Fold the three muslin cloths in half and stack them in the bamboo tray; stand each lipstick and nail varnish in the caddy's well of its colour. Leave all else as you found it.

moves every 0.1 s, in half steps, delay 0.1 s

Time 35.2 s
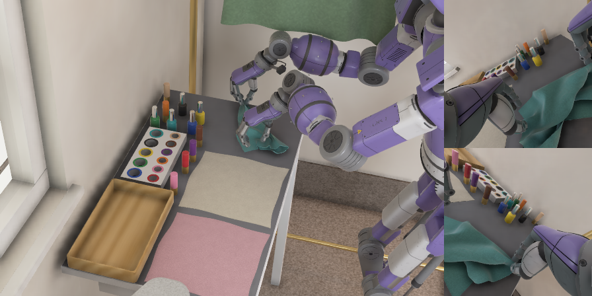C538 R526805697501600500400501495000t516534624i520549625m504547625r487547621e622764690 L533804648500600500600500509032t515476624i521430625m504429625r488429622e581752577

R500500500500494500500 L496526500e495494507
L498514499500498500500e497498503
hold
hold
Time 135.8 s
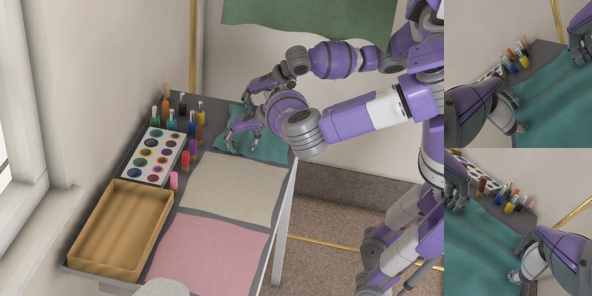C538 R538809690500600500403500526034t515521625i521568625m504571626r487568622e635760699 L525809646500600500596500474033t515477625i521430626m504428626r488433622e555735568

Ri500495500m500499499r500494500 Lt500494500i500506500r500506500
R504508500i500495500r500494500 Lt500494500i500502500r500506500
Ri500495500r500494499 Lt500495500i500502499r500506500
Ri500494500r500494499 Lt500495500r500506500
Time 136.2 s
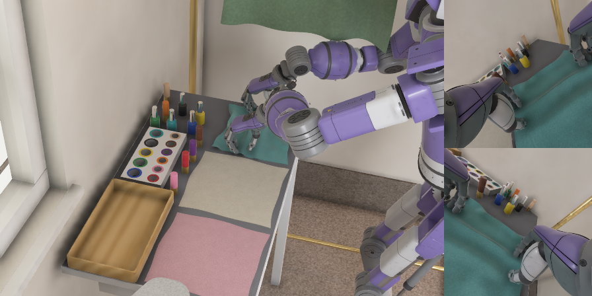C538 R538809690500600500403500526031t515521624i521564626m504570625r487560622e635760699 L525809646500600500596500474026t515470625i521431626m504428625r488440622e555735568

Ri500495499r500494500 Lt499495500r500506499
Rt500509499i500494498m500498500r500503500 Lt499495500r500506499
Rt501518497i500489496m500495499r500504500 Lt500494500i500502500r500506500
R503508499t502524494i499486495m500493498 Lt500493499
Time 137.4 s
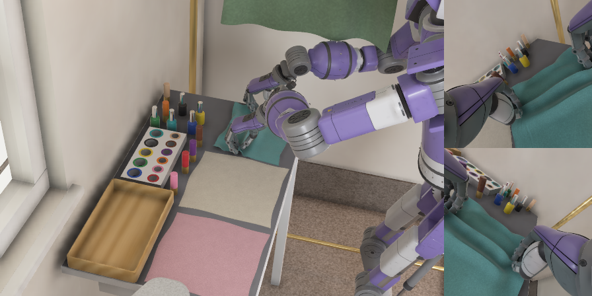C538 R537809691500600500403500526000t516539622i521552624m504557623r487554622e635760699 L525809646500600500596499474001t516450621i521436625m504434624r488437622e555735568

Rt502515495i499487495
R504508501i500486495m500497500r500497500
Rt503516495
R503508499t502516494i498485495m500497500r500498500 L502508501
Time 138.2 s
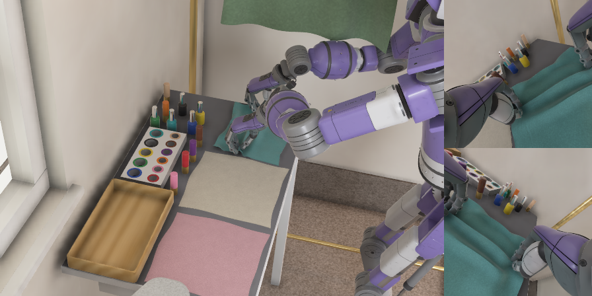C538 R537808691499600500403500526000t515540623i521551626m504552623r487548622e635760699 L525809646500600500596500474001t516450621i521436625m504434624r488437622e555735568

hold
R503508499t503518493m500496499
hold
R502508501
hold
R502506501
hold
R502508501
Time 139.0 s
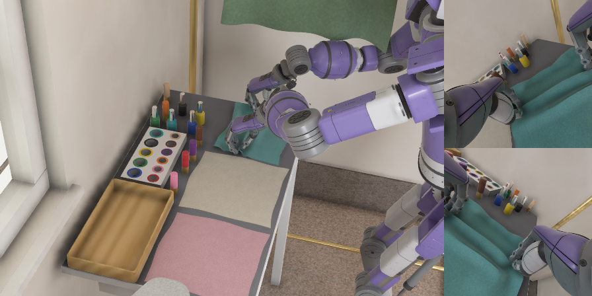C538 R538808690500600500403500526000t515542623i526548625m504552624r487547622e635760699 L525809646500600500596500474001t516450621i521436625m504434624r488437622e555735568

Rt503518492
hold
R504506501 L502508501
hold
R502508501
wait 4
R502504501t502516493i494488494 L503504499t501489495i500511497
R502502501t502515494i494488495 L502502501t501491496i500510498m500501500
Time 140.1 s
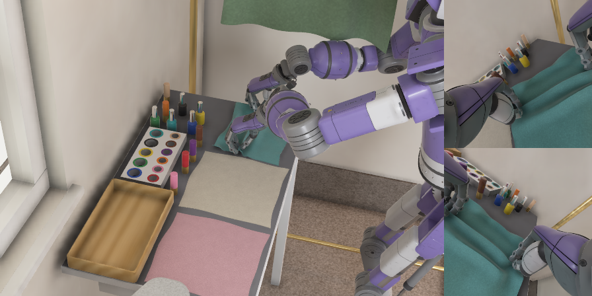C538 R538808690500600500403500526000t515542623i526548625m504552624r487547622e635760699 L525809646500600500597500474001t516450621i521436625m504434624r488437622e555735568

R502498501t502514495i494489495m500497499 L500496500t501492496r500501500
R501492503t502513495i493490496 L499490502i500509498
R499488502 L499486502t501492497
R500486500 L497484501500498500500
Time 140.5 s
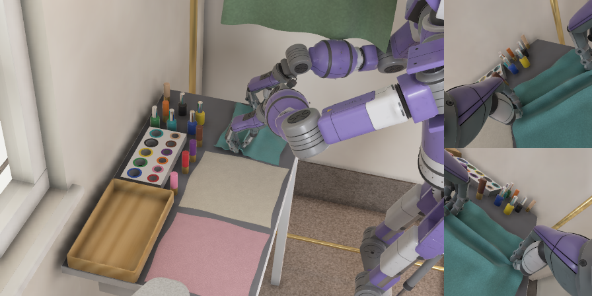C538 R538807690500600500403500526000t513543623i522549625m504552624r487547622e635759699 L525807646501600500596499474001t516451621i521437625m504433624r488438622e555735568

R500486500i499488495 L498484499
R499486502t505511496 L497484501r500501500
R499486502 L497486501m500502500
R500488500 L497488501
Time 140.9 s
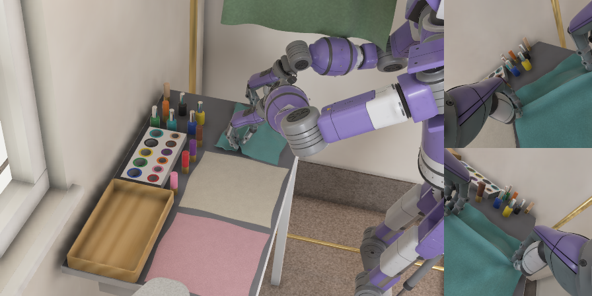C538 R538804690500600500403500526000t512543622i521550625m503553625r487547622e635759700 L525805646501600500597499474001t516451622i522437625m504433624r488438622e554733567

R500492500 L500492500
R500496500 L500494500i499509497
hold
hold
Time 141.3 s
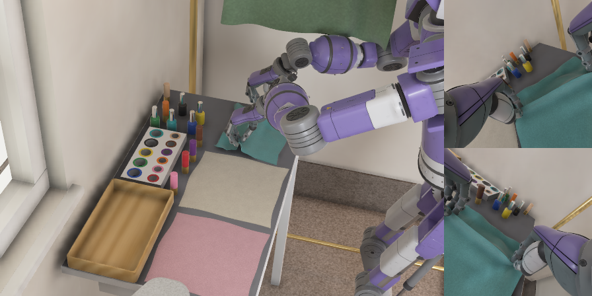C538 R538802690500600500403500526000t512543623i521549625m503553625r487547622e635758700 L525802646501600500597499474000t516451622i521437625m504434625r488439622e554732567

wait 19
R500492500 L503492499
R500482500 L505482498
R499470502 L508470497
R500464500 L508464497e489482489
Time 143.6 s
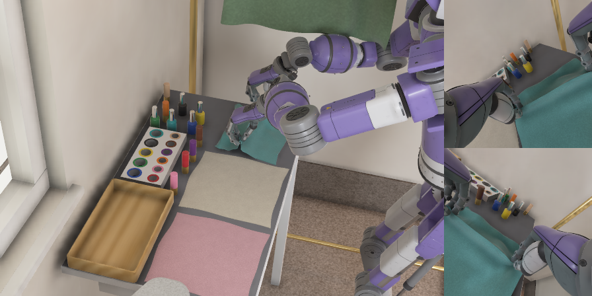C538 R538801690500600500403500526000t512543623i521549625m503552625r487547622e635758701 L525801646501600500597499474000t515451622i521438625m504434625r488439622e553732567

R500456500 L510456497e486476491
R501452498 L510454497502502501500e489476489
R500448500 L510450497
R503448499 L508450497500500500500
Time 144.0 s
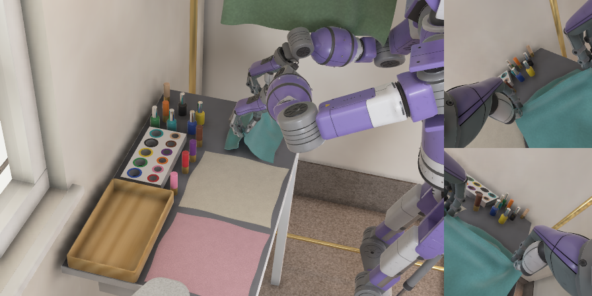C538 R538792690500600500403500526000t512543623i521549625m504552624r487547622e633757703 L527792646500600500597500474000t515451622i521438625m504434625r488439622e551728564

R501446496 L506446496
R502442494 L502442494
R502444490 L502444490
R502450488 L501450487e490470488
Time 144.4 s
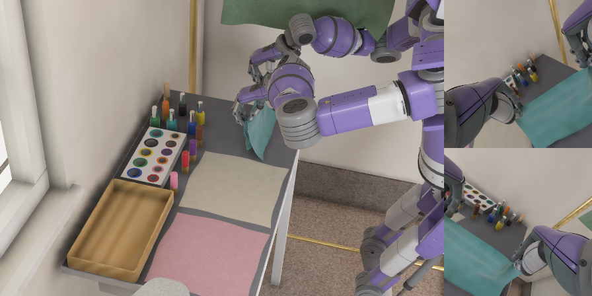C538 R538781690500600500403500526000t512543622i521549625m504551624r487547622e631754705 L529781645500600500597500474000t515451622i521438625m504434625r488439622e549723562

R500462483 L502462484
R500476478 L500476478
R499482468 L499482470
R499484459 L497484458
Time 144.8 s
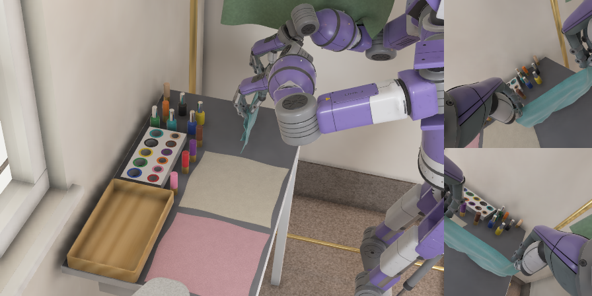C538 R538773687500600500403500526000t512543622i521549625m504551624r487547622e627753705 L529773642500600500597500474000t515451622i521438625m504434625r488439622e548718559

R496488449 L496486449
R494490442 L494490442
R494492438t504509497 L492492441
R492494441m501498499 L493496444e509486443
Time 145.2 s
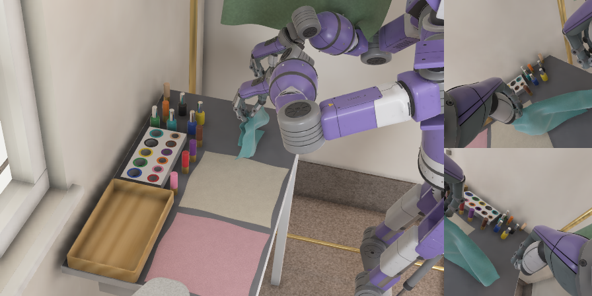C538 R538770676500600500403500526000t512545622i521546624m504552624r487547622e622754700 L528770631500600500597500474000t515451622i521438625m504434625r488439622e549717549

R495498464 L496498464
Ri499495498r500504500
hold
Rt505507498i499495498 L499500502
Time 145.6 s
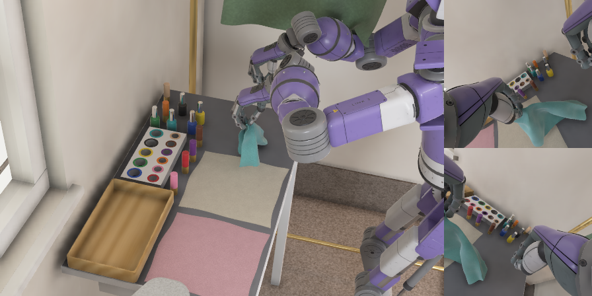C538 R537769668500600500403500526000t512545622i521546624m504552625r487547622e618755696 L527769623500600501597500474000t515451622i521438625m504434625r488439622e550715541

R500500500t503498501i501500500m499500500
Rt503496500i501501500
hold
Rt502498500
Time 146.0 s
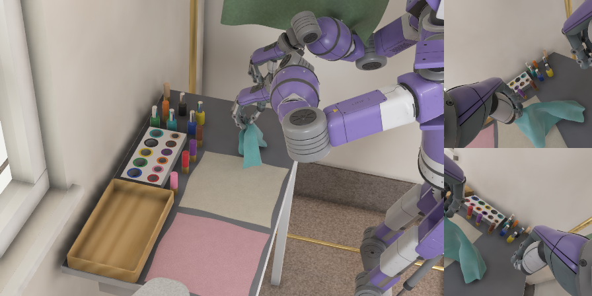C538 R537769668500600500403500526000t512544622i522548625m504553625r487551622e618755696 L527769624500600500597500474000t515451622i521438625m504434625r488439622e550715541

Rm501500500
Ri501504501
hold
hold
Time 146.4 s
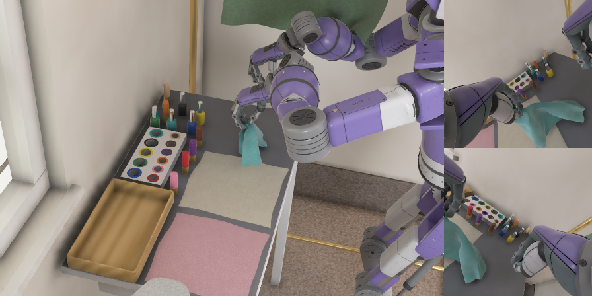C538 R537769668500600500403500526000t511541622i521546624m504553625r487551622e618755696 L527769624500600500597500474000t515451622i521438625m504434625r488439622e550715541

hold
Rm500499500
Rt502499500
hold
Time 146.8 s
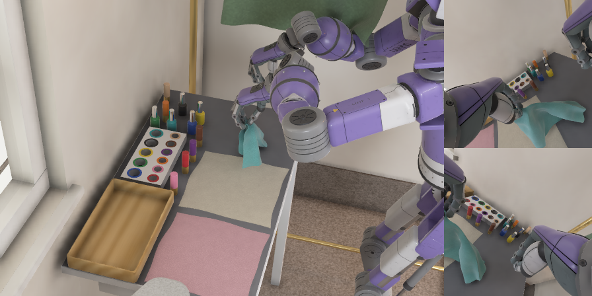C538 R537769668500600500403500526000t511541622i522546624m504553625r487551622e618755696 L527769624500600500597500474000t515451622i521438625m504434625r488439622e550715541

hold
hold
hold
R500500500497500503500t502498501i502507502m500501500r500502500
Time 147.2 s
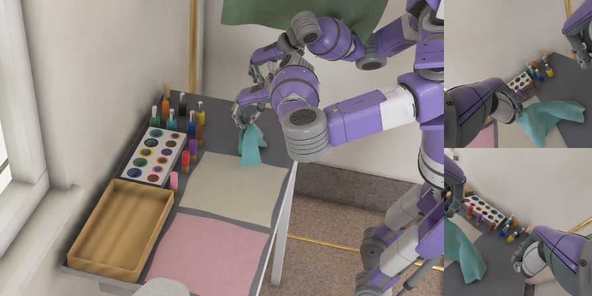C538 R537769668500600500403500526000t511540622i522546624m504552625r487551622e618755696 L527769624500600500597500474000t515451622i521438625m504434625r488439622e550715541

R501502503493500506500t502490502i502513503m500508501r500508500
R503506503488500508500t502481502i502524503m500518501r500520501
R505510504485502511500t501480501i501524502m500515500r500521500
R505514504482502513500i500518499m500512500
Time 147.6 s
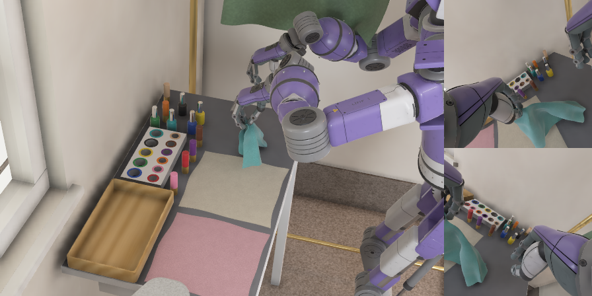C538 R537770668496600494403498526020t513528624i523562628m504564626r487564622e621756697 L527769624500600500597500474000t515451622i521438625m504434625r488439622e550715541

R506518502482502514500t501494500i498509498m500507500
R507522503481502516500
R507526503479502516500t501500500
R507530503479500516500
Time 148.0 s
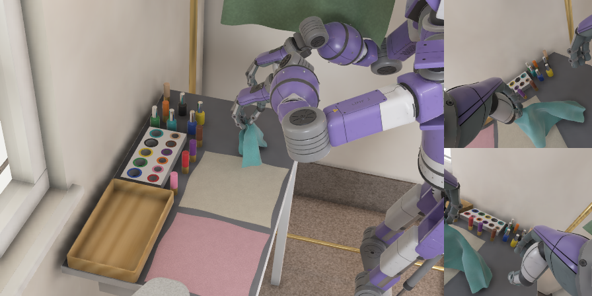C538 R537773669487598482404492528040t514518624i522574626m504573626r487574622e631760697 L527769624500600500597500474000t515451622i521438625m504434625r488439622e550715541

R508532501479500516500t501501501i499499500
R510534502479502516500
R510536502479502516500
R511540498481502516500
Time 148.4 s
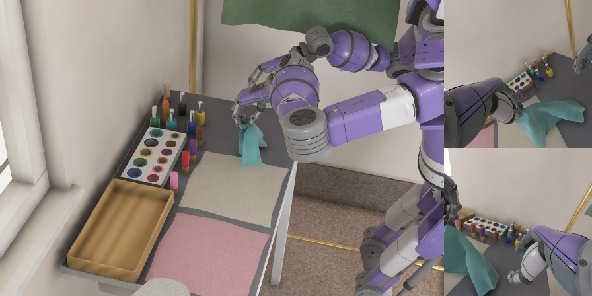C538 R539780668475591466406485531040t515519625i521574626m504574626r487574622e642762696 L527769624500600500597500474000t515451622i521438625m504434625r488439622e550715541

R512542490483502517500
R515550478482504519500
R513554464482504519500
R507558460485504516500
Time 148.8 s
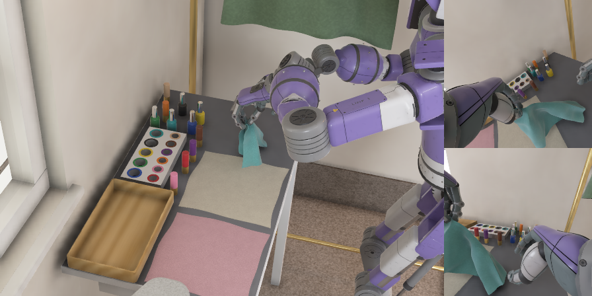C538 R541789665463582455409478535039t515519625i521574626m504574626r487574622e653765692 L527769624500600500597500474000t515451622i521438625m504434625r488439622e550715541

R495554462491504512500
R485552466495502507500 L500500500
R480542473
R482530480
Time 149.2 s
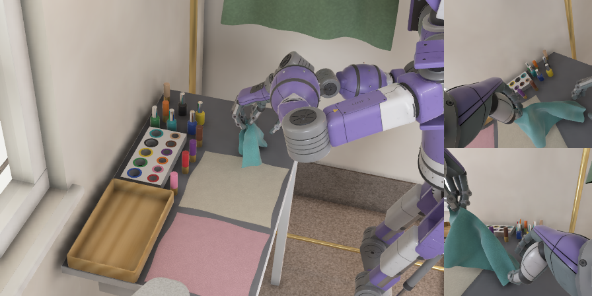C538 R540800657457576451411474537039t515519625i521574626m504574626r487574622e657769683 L527769624500600500597500474000t515451622i521438625m504434625r488439622e550715541

R486520486
R490510492
hold
hold
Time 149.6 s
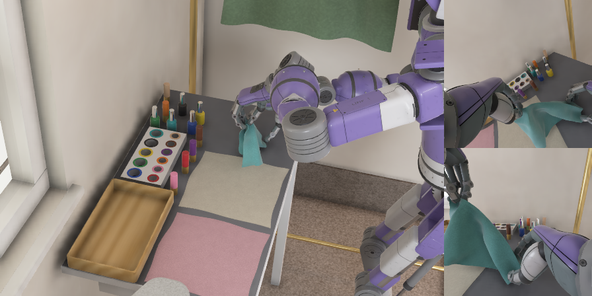C538 R537803655457576451411474537039t515519625i521574626m504574626r487574622e654770680 L527769624500600500597500474000t515451622i521438625m504434625r488439622e550715541

hold
hold
hold
hold
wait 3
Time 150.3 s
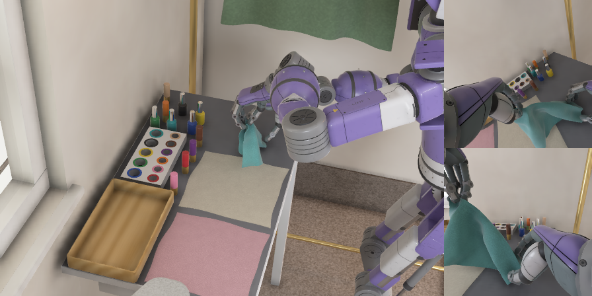C538 R537803655457576451411474537039t515519625i521574626m504574626r487574622e653770680 L527769624500600500597500474000t515451622i521438625m504434625r488439622e550715541

hold
hold
hold
hold
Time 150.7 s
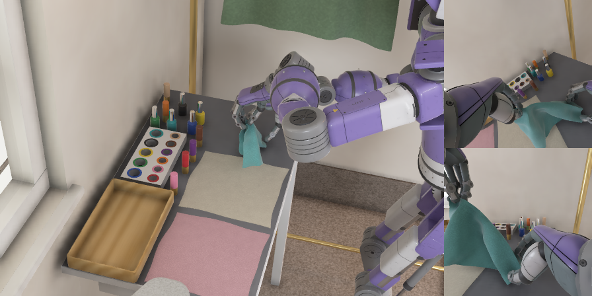C538 R537803655457576451411474537039t515519625i521574626m504574626r487574622e653770680 L527769624500600500597500474000t515451622i521438625m504434625r488439622e550715541

hold
R500502500t500504500i500497500m500497500r500498500
R501502498t500506500i500494500m500494500r500495500
R500502496t500506500i500494500r500495500
R500500496t500506500i500494500m500494500r500495500
R500500496t500506500i500494500m500494500r500495500
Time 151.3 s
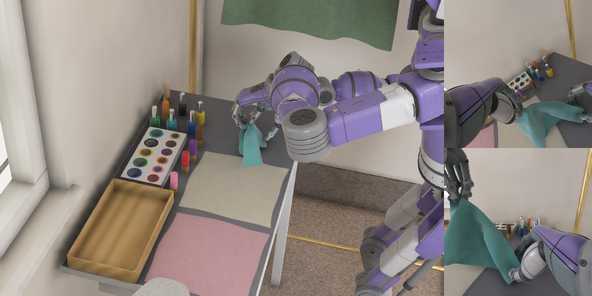C538 R537804654457576452411474537028t515525625i521568626m504568626r487570622e654770679 L527769624500600500597500474000t515451622i521438625m504434625r488439622e550715541

Rt500506500i500494500m500494500r500495500
R501500498t500505500i500493500m500494500r500495500
Rt500506500i500493500m500494500r500495500
Rt500506500i500493500m500494500r500495500
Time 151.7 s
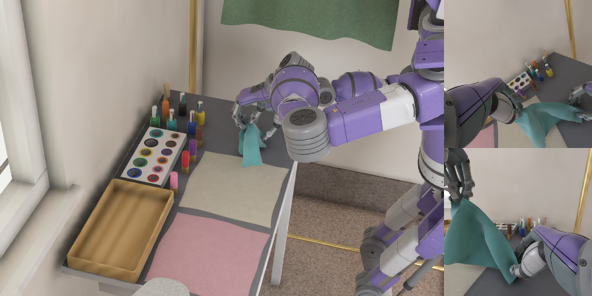C538 R537803654457576452411474537014t515532625i521560626m504561626r487563622e653771679 L527769624500600500597500474000t515451622i521438625m504434625r488439622e550715541

Rt500506499i500493499m500494499r500495500
Rt500506499i500493499m500494499r500495500
Rt500505499i500494499m500495499r500494500
Rt500505500i500494499m500495500r500494500
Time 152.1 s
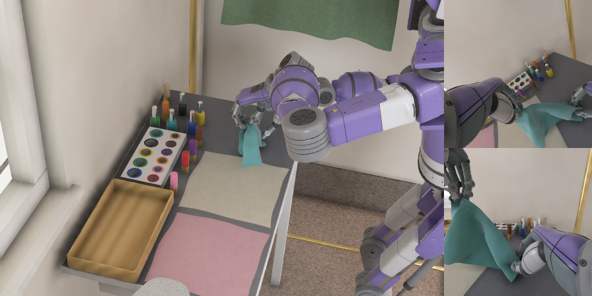C538 R537803654457576451411474537001t515537625i521553626m504554625r487557622e654771679 L527769624500600500597500474000t515451622i521438625m504434625r488439622e550715541

Rt500506499m500495500r500494500
Rt500502499m500495500r500494500
Rt500508498m500498499r500495500
Rt500516495i499492497m500497497
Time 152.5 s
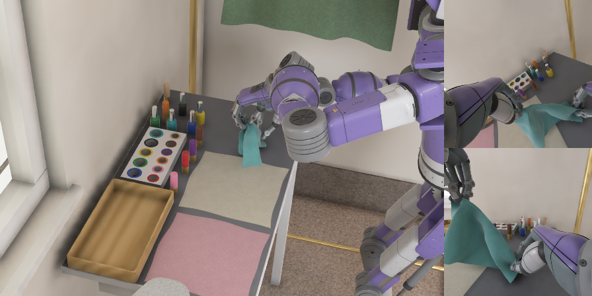C538 R537803654457576451411474537000t516535626i521551626m504550626r487549622e654771679 L527769624500600500597500474000t515451622i521438625m504434625r488439622e550715541

Rt501522493i499489496m500496497
Rt501523492i499487495m501494497
hold
hold
Rt501523492
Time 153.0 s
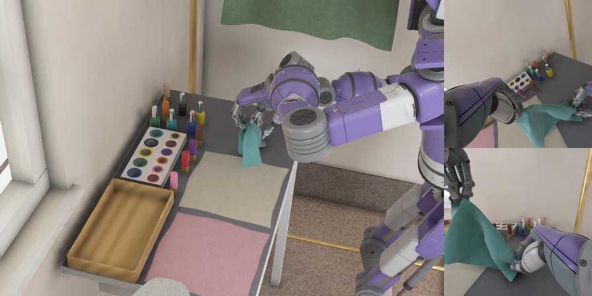C538 R537803654457576451411474537000t516537626i522551626m504552626r487547622e654771679 L527769624500600500597500474000t515451622i521438625m504434625r488439622e550715541

hold
Rm500492496
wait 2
R500498500
R499496502501500498500
R500492506502500494500
R499486508505500493500
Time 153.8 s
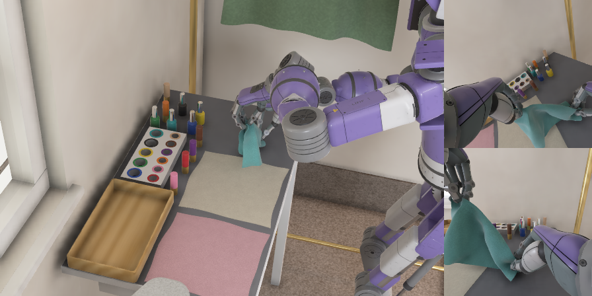C538 R537803654457576451411474537000t516538626i523551626m504552626r487547622e653771679 L527769624500600500597500474000t515451622i521438625m504434625r488439622e550715541

R500482511507500492500
R499478513510500491500
R499474515511502489500
R499472515513500488500
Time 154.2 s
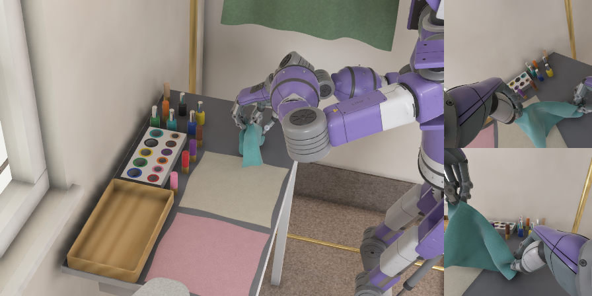C538 R537800656462581455410477536000t516538626i523551626m504552626r487547622e652770680 L527769624500600500597500474000t515451622i521438625m504434625r488439622e550715541

R498470516513500488500
R497468518516500487500
R497468518516500485500
R498464516516498485500
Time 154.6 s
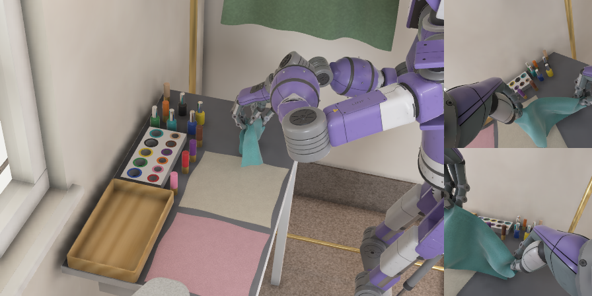C538 R537794660469588464408482535000t516538626i523551626m504552626r487547622e648770682 L527769624500600500597500474000t515451622i521438625m504434625r488439622e550715541

R499464515516498485500
R498464512516498485500 L501500498
R495462507516498485500 L500500494
R495464502516498485500 L498500489
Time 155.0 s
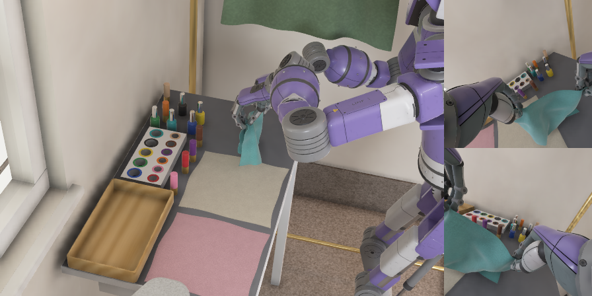C538 R537787664479594475406488532000t516538626i523551626m504552626r487547622e640768685 L527769624500600500597500474000t515451622i521438625m504434625r488439622e550715541

R493462495516498485500 L497500486
R493464489516496487500 L498500482
R493466485515496489500 L500500478
R493470480515496489500 L498500476
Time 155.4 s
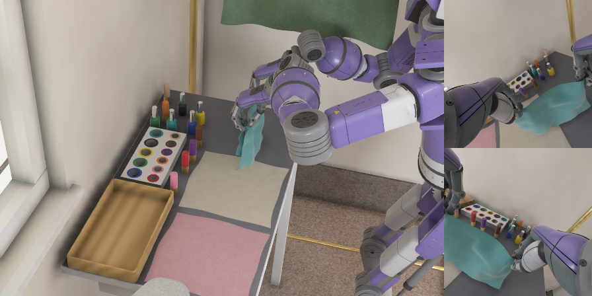C538 R536779663489598486405494529000t516538626i523551626m504552626r487547622e630766686 L527769621500600500597500474000t515451622i521438625m504434625r488439622e551715538

R492470476512498490500 L497500473
R493474474512498490500 L495500473
R492478469510498491500 L495500468
R494482466509498493500 L496500466
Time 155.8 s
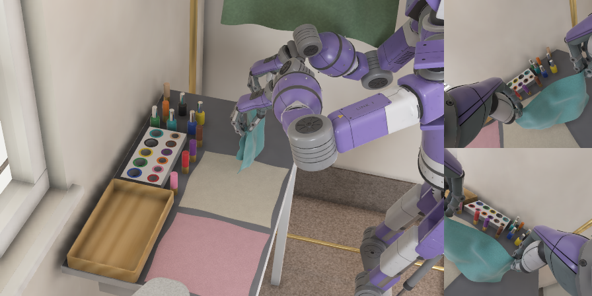C538 R535774659496600495404498527000t516538626i523551626m504552626r487547622e620763683 L526769616500600500597500474000t515451622i521438625m504434625r488439622e553714533

R494486466 L496500466
R494492466503498497500 L496498466
R495498464e480494486 L496498464e514486469
R495498464e480490497 L496500464
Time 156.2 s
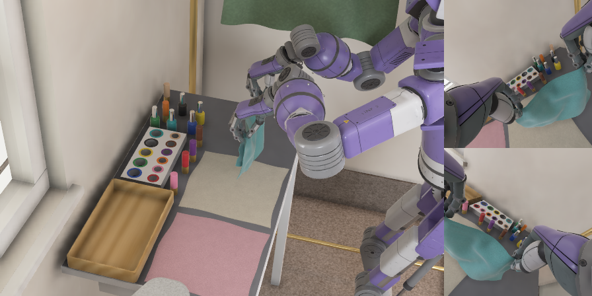C538 R534771652500600499403500526000t516538626i523551626m504552626r487547622e613762679 L525769609500600500597500474000t515451622i521438625m504434625r488439622e556713526

R495498464e480486503 L496500464
R496500464e480486507 L496502464
R496500464e478484507 L496500464
R496500466e481488499 L496500464
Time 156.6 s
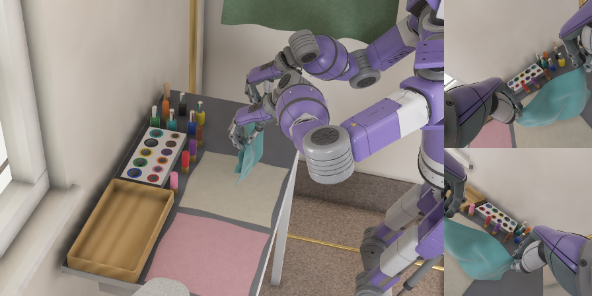C538 R533770645500600500403500526000t516538626i523551626m504552626r487547622e609759679 L525769601500600500597500474000t515451622i521438625m504434625r488439622e559711520

R496498466e482488497 L496498466
R497500469e481486499 L497500469
R498500471e480486501 L496500471
R497500473e482488497 L497500473
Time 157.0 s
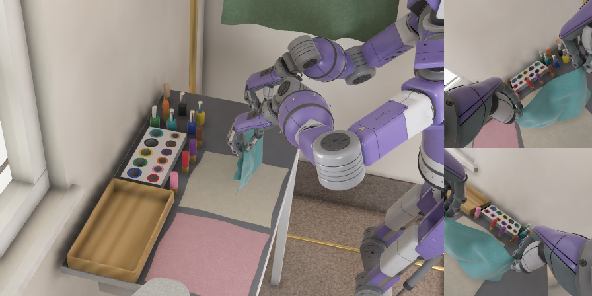C538 R533770639500600500403500526000t516538626i523551626m504552626r487547622e605756679 L524769595500600500597500474000t515451622i521438625m504434625r488439622e563709514

R498500476e484490496 L498500478
R497500480e486490497 L497500480
R497500484e489494496 L498500482
R497500486 L497500484
